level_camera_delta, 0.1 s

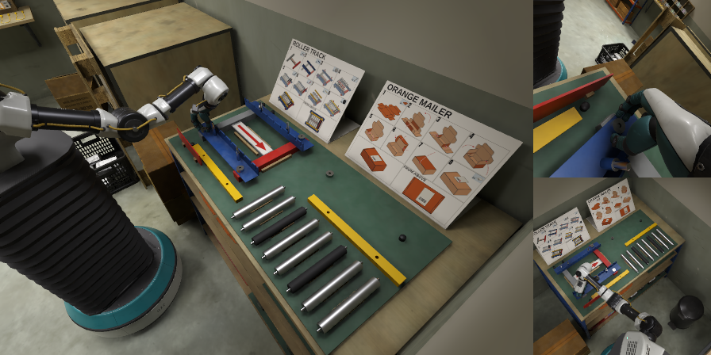R -311 696 958, 0 100 0, -84 0 54, 29, tips 15 25 124, 23 69 125, 7 69 125, -10 40 66, -22 39 59. Base. Camera 757, -5 73 68, 100 6 0

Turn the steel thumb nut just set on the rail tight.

R500501498500495500491t500505500i500496500m500495500r500500500l500500500 B500500500
